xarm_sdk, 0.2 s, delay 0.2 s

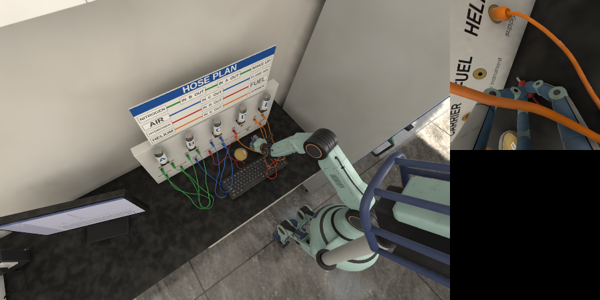R 640 56 20, 72 -15 -68, -67 13 -73, 2, tips 0 -5 142, 11 1 145, -11 1 145. Base. Camera 169 609 1216, 38 -26 -89, -54 -84 1
arm.set_servo_cartesian([639.5, 56.3, 20.0, -132.9, -0.3, -101.5])
arm.set_gripper_position(13)
arm.move_thumb(0.0, -4.8, 142.0)
arm.move_index(11.3, 1.4, 145.0)
arm.move_middle(-11.0, 1.5, 145.0)
base.move(0.0, 0.0, 0.0)

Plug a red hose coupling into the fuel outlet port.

arm.set_servo_cartesian([639.3, 56.6, 18.4, -133.2, -0.2, -101.5])
arm.set_gripper_position(153)
arm.move_thumb(0.0, -21.6, 146.5)
arm.move_index(20.2, 9.9, 146.7)
arm.move_middle(-20.2, 10.1, 146.7)
base.move(0.0, 0.2, 0.0)
